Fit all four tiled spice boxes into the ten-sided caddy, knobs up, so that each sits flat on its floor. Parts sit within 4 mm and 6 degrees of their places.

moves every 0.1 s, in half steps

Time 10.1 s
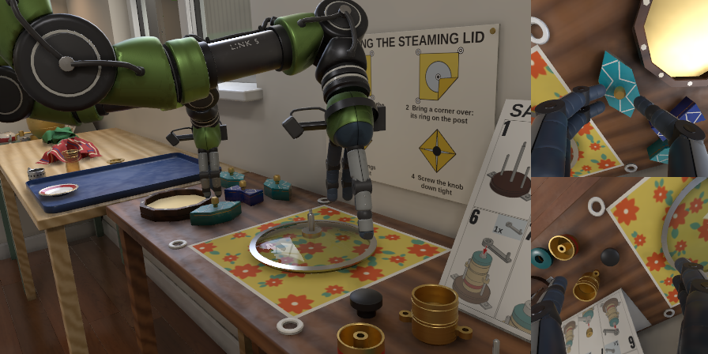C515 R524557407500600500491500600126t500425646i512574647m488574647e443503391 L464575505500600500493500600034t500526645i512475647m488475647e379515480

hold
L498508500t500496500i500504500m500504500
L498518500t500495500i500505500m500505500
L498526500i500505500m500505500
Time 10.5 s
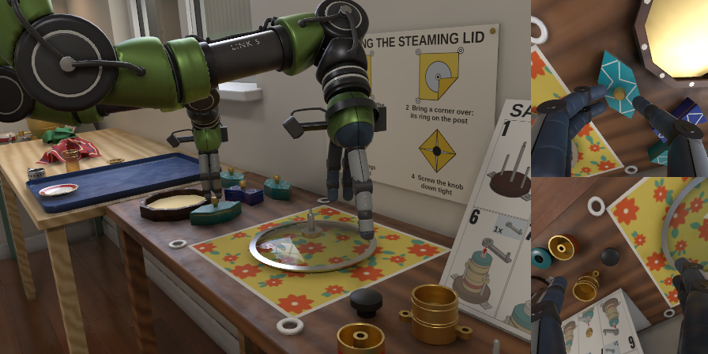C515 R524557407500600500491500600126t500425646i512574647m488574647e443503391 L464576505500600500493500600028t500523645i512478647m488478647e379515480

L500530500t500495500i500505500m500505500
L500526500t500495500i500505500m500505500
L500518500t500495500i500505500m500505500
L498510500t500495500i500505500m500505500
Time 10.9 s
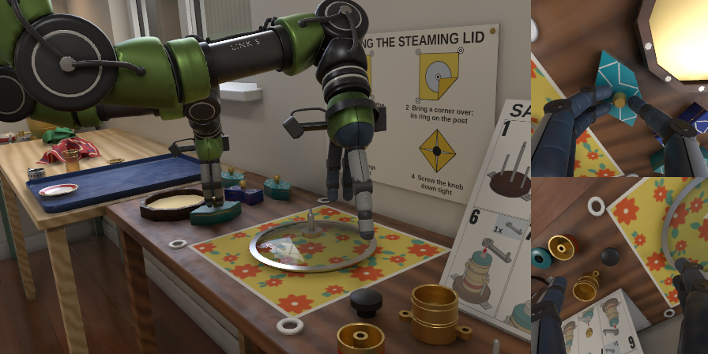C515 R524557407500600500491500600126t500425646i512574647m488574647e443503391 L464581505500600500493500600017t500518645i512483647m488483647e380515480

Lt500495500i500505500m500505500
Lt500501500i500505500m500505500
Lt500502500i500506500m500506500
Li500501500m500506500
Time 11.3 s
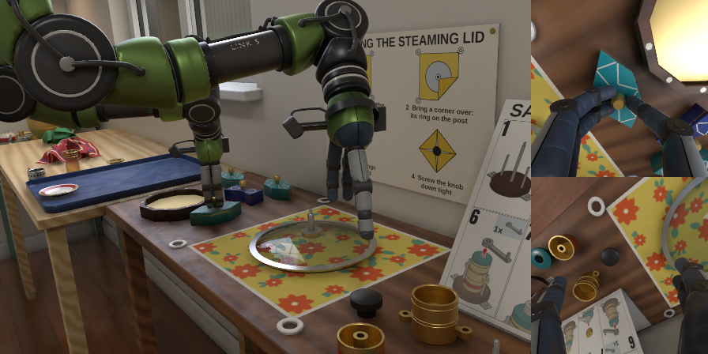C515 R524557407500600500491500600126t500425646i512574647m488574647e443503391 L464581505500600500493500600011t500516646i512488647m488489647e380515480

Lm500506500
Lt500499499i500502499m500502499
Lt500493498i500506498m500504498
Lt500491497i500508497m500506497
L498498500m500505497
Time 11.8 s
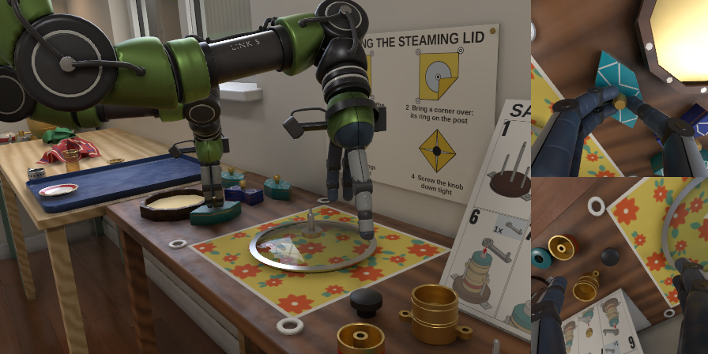C515 R524557407500600500491500600126t500425646i512574647m488574647e443503391 L464581505500600500493500600007t500516645i512490647m488492647e380515480

L498494500t500492497i500507497m500507497
L498490500t500491497i500508497
L498478500m500507497
L498462502
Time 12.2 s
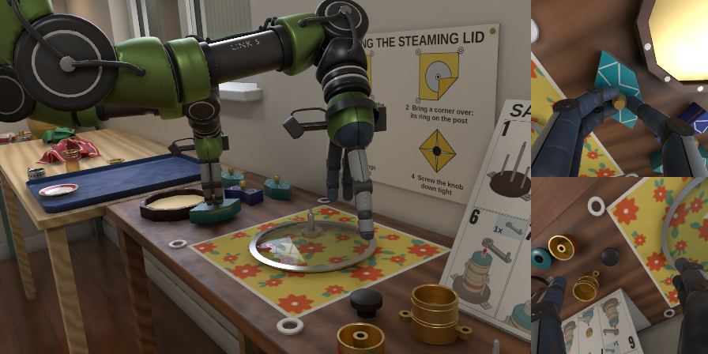C515 R524557407500600500491500600126t500425646i512574647m488574647e443503391 L464579505500600500493500600006t500515645i512490646m488492646e379515480

L493436505i500509497
L485416515t500490496i500509496m500508496
L465414540498500500500t500489496i500510496m500509496
L444428564t500487495i500511495m500510496
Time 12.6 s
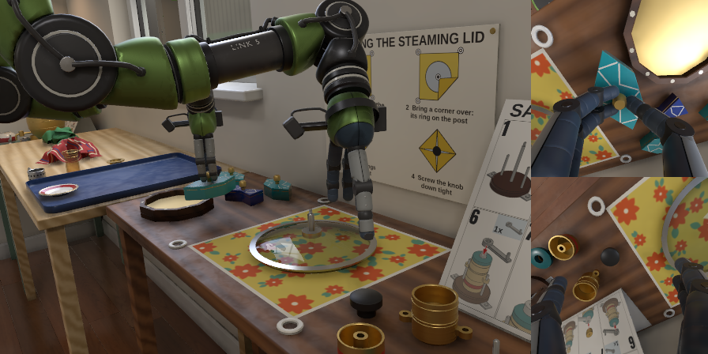C515 R524557407500600500491500600126t500425646i512574647m488574647e443503391 L461566510501600499493501600006t500515645i512491647m488493646e377515480

L425454585496500501500i500512495
L417476595496500501500
L414492600m500510495
L412504598498500500500
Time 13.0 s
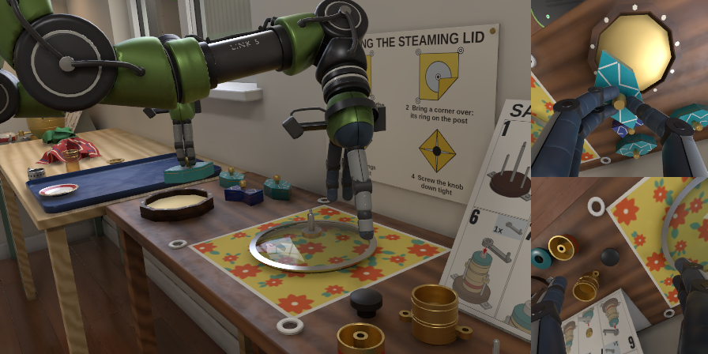C515 R524557407500600500491500600126t500425646i512574647m488574647e443503391 L446562526500600496493504600006t500515645i512491646m488493646e369516478

R498500498 L417520593498498500500
L426538583498498500500
L447550558
L468552534
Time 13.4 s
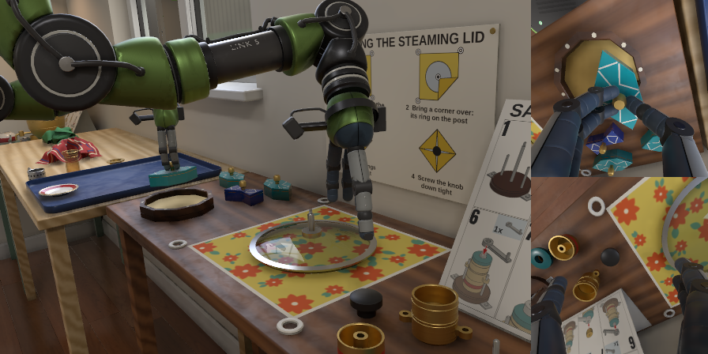C515 R524557406500600500491500600126t500425646i512574647m488574647e443503391 L435569540501600494492506600005t500515645i512491646m488493646e365515475

L487536514
L495518503
hold
hold
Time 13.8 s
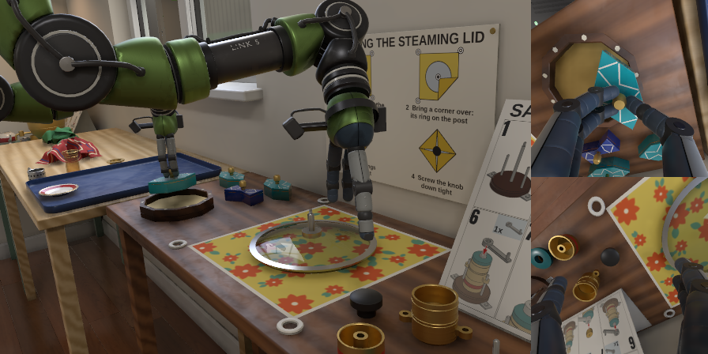C515 R524557406500600500491500600126t500425646i512574647m488574647e443503391 L434572541500600495492505600005t500515645i512491646m488493646e365515475

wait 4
L500498498
hold
hold
hold
L498498498t500487494i500513494m500509496
L497500495502500502500
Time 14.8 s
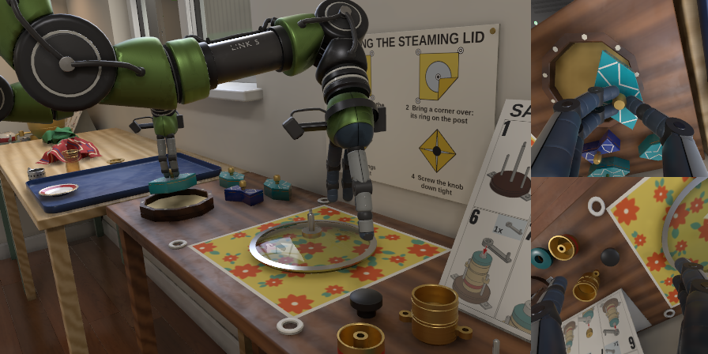C515 R524557406500600500491500600126t500425646i512574647m488574647e443503391 L434572541500600495492505600005t500515645i512491646m488493646e365515475

L493500492
L492502490504500503500
L492502490504500503500
L494502489504500503500
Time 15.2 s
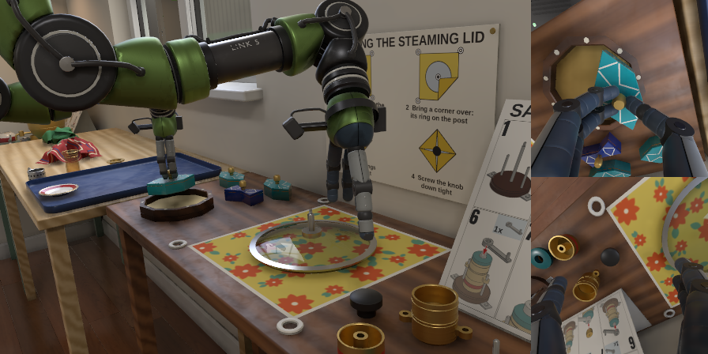C515 R524557407500600500491500600126t500425646i512574647m488574647e443503391 L433573539499600497492503600005t500514644i512491646m488493646e364515475

L494504491
L495506493
L496508497
L498510500
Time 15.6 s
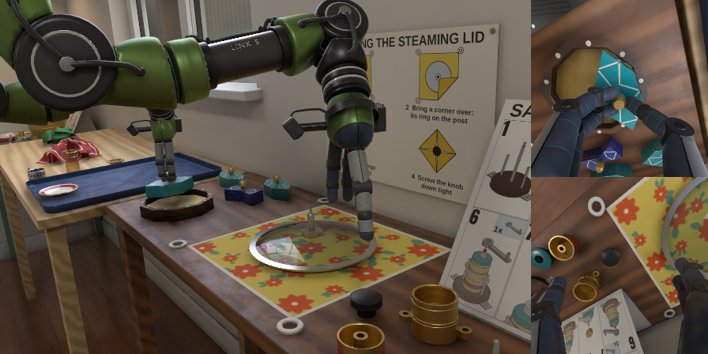C515 R524557406500600500491500600126t500425646i512574647m488574647e443503391 L433574538498600497492502600005t500514644i512491646m488493646e363515474

L498510500
L498510500
L498510500
L498510500
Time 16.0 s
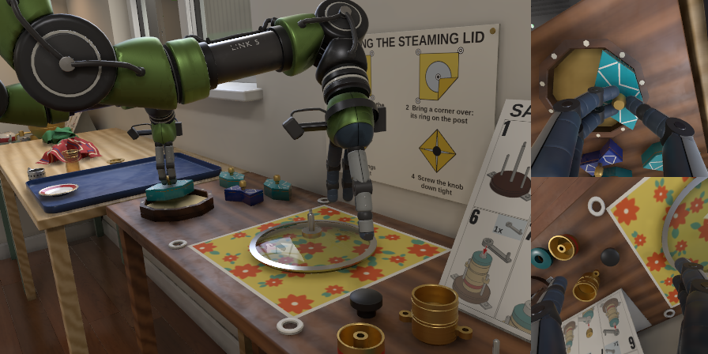C515 R524557406500600500491500600126t500425646i512574647m488574647e443503391 L433576538498600497492502600005t500514644i512491646m488493646e363515474

L500510498
L500510498
L498508498
hold
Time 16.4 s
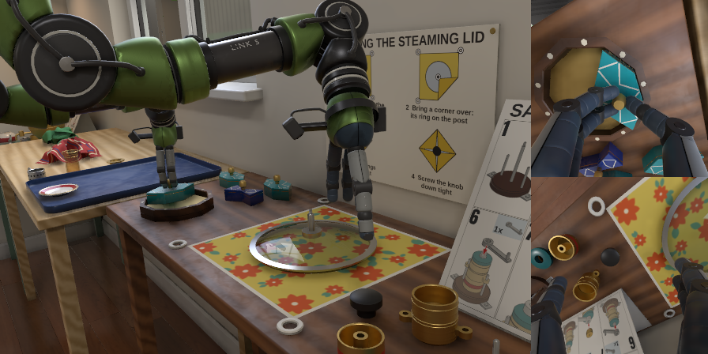C515 R524557406500600500491500600126t500425646i512574647m488574647e443503391 L433578538498600497492502600005t500514644i512491646m488493646e364515474

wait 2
L498498500t500494498i500507497m500504498
L498496500t500499500i500501500m500501500
L498494500t500501500i500498500m500498500
L500488500t500502500i500497500m500497500
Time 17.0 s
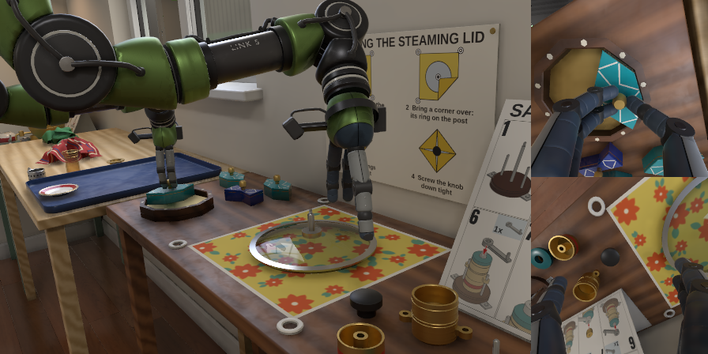C515 R524557406500600500491500600126t500425646i512574647m488574647e443503391 L433578538498600497492502600007t500516645i512490647m488492646e363515474

L502470500502502500500t500503500i500497500m500496500
L507452506502506500500t500508500i500489500m500488500
L525448526502514500500t500511500i500485499m500485500
L549456549500520500500t500507500i500488499m500488500
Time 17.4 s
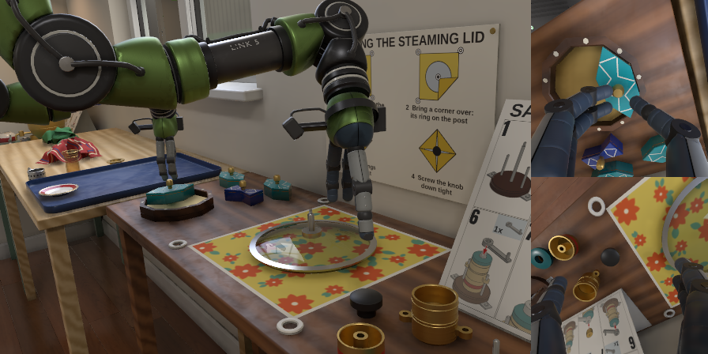C515 R524557406500600500491500600126t500425646i512574647m488574647e443503391 L434572540498600498495501600025t500523645i512481647m488482646e364515475

L573470570500526498500i500494500
L587484583500530498500
L594492589502532498500
R498498500 L593498591502532498500
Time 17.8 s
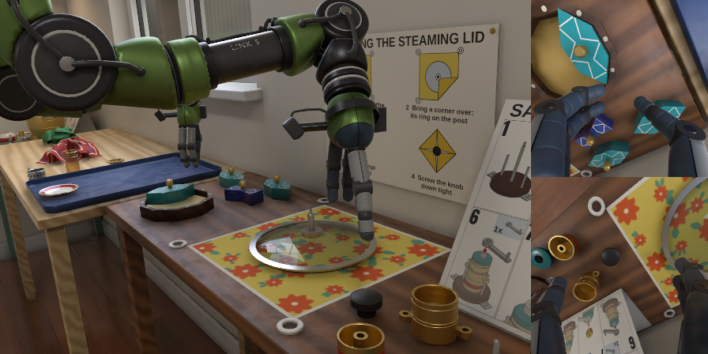C515 R524557407500600500491500600126t500425646i512574647m488574647e443503391 L449569553498600499512502599034t500526645i512474647m488475647e378515485

L592504589503532496500
L585514583503532496500
L566528565501524496500
L544538544501518496500
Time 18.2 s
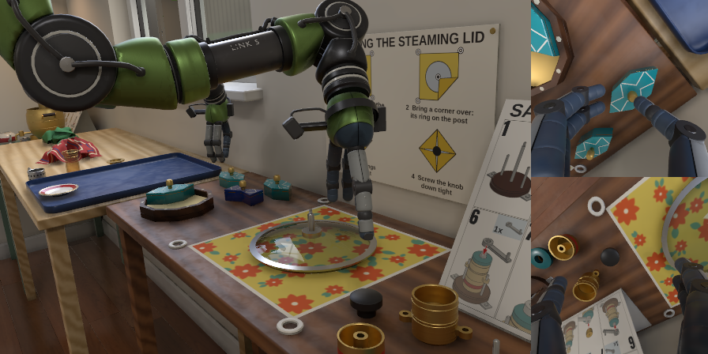C515 R524557407500600500491500600126t500425646i512574647m488574647e443503391 L464571568498600500530501595034t500526645i512474647m488475647e392511497

L522530521
hold
hold
hold
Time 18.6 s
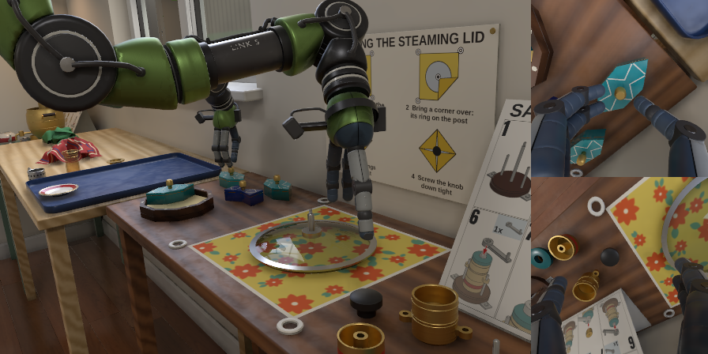C515 R524557407500600500491500600126t500425646i512574647m488574647e443503391 L467575571500600500534500594034t500526645i512474647m488475647e395510499

hold
L500508500t500497500i500504500m500504500
L500516500t500496500i500505500m500505500
L500524500i500505500
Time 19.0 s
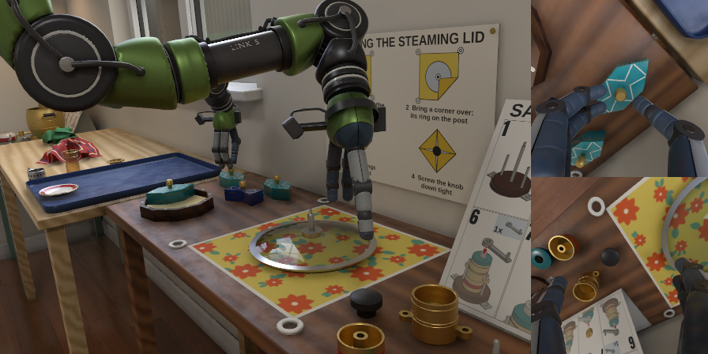C515 R524557407500600500491500600126t500425646i512574647m488574647e443503391 L467576571500600500534500594030t500524645i512477647m488478647e395510500

L500526500t500496501i500505500m500505500
L498524498t500496500i500505500m500505500
L498516498t500496500i500505500m500505500
L498508498t500495500i500505500m500505500
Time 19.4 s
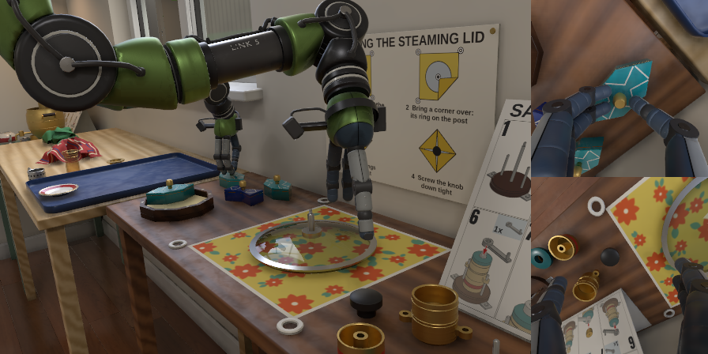C515 R524557407500600500491500600126t500425646i512574647m488574647e443503391 L467581571500600500534500594019t500520645i512483647m488483647e396510500

Lt500495500i500505500m500505500
Lt500496500i500505500m500505500
Lt500501500i500505500m500505500
Lt500501500i500505500m500505500
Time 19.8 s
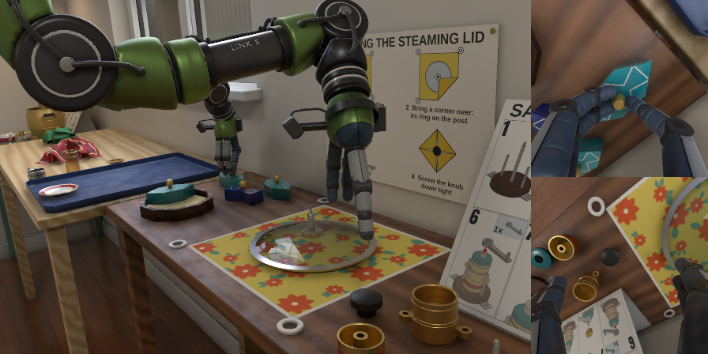C515 R524557407500600500491500600126t500425646i512574647m488574647e443503391 L467581571500600500534500594010t500516645i512488647m488488647e396510500

Li500505500m500501500
Li500506500m500499500
Lt500497499i500502499m500503499
Lt500491497i500506497m500508497
Lt500486494i500509495m500511495
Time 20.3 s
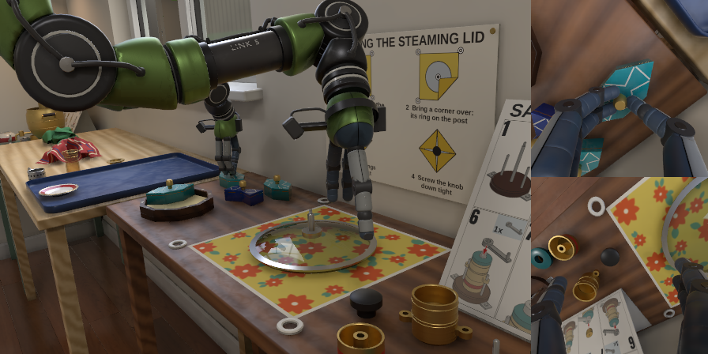C515 R524557407500600500491500600126t500425646i512574647m488574647e443503391 L467581571500600500534500594007t500516645i512492647m488491646e396510500

L498494500t500490496i500507496m500508497
L498490500t500490496i500507497m500508497
L498478500t500491497
L498464498
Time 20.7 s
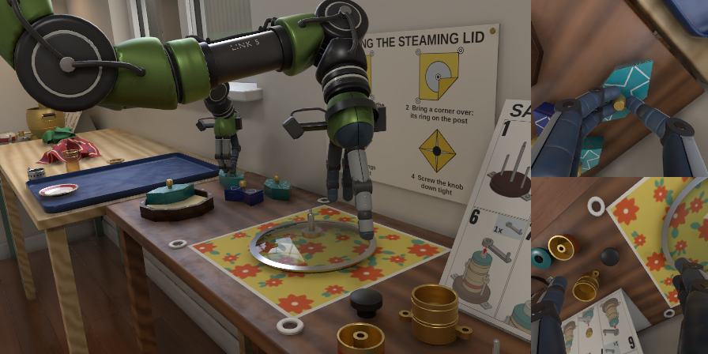C515 R524557407500600500491500600126t500425646i512574647m488574647e443503391 L467579571500600500534500594006t500515645i512492646m488491647e395510500

L496438491502496500500
L492418482500492500500t500490496m500509496
L478414459500480500500t500489496i500509496m500511496
L462426435498468500500t500488495i500510496m500512495
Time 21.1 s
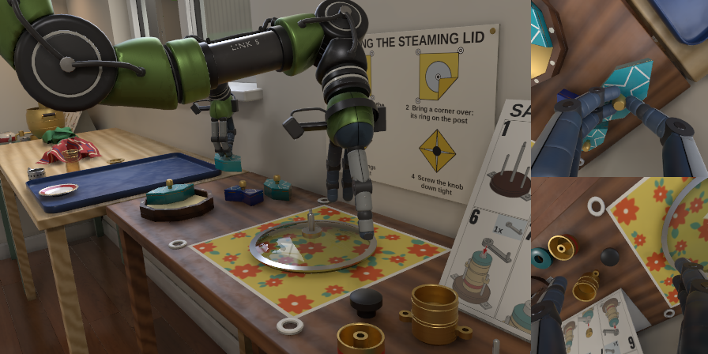C515 R524557407500600500491500600126t500425646i512574647m488574647e443503391 L465567567500600500527500596006t500514645i512492646m488491647e393511497

L449452412498458502500t500487495
L443472400496454501500
L440486396496454501500
L438494395496456501500
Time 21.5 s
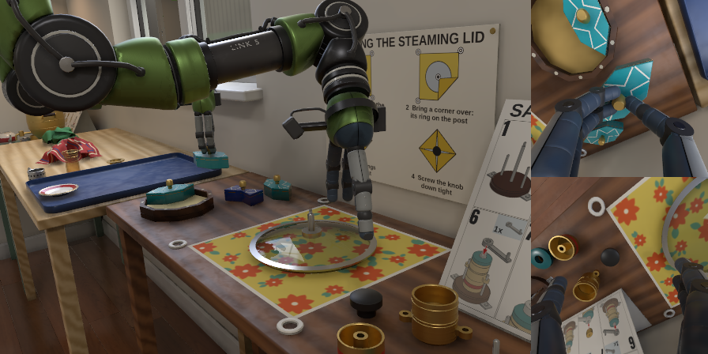C515 R524557407500600500491500600126t500425646i512574647m488574647e443503391 L455562550500600499501501600005t500514645i512493646m488491647e384514488

L438498395496456501500
L438500395496454501500
L438504393496454499500
L438510395498454500500
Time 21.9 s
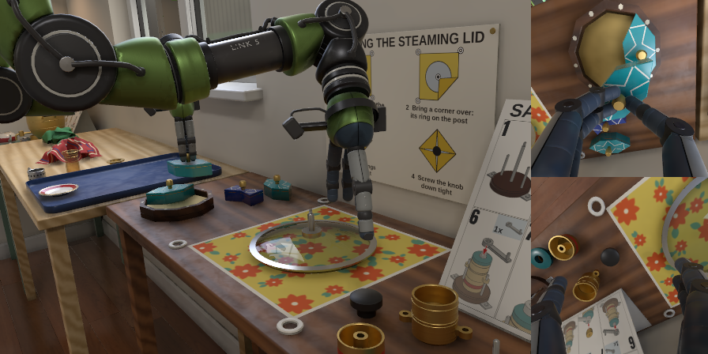C515 R524557407500600500491500600126t500425646i512574647m488574647e443503391 L445562532502600497474503596005t500514645i512493646m488491647e373516480

L441526402498456500500
L449540414496460501500
L464550439496472501500
L479550465
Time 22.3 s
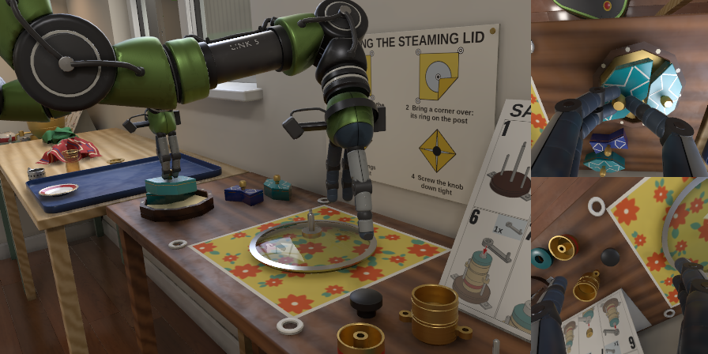C515 R524557406500600500491500600126t500425646i512574647m488574647e443503391 L437569518502600496454504589005t500514645i512493646m488491647e363515476

L489536485
hold
hold
hold
L498498498
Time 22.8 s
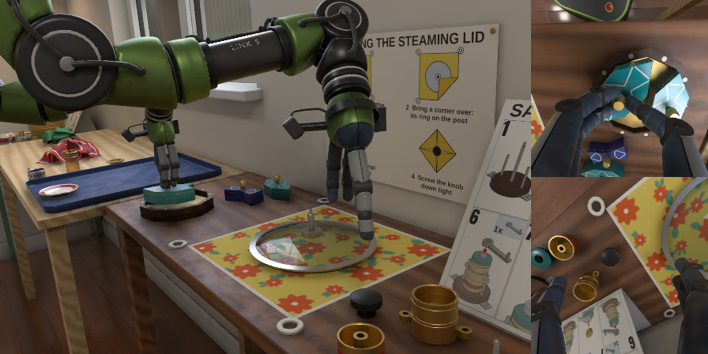C515 R524557407500600500491500600126t500425646i512574647m488574647e443503391 L436572517502600495453505588005t500514645i512493646m488491647e362515476

hold
L498502498498504500500
L498506500496506501500
L498510500i500510495m500513494
L500510500
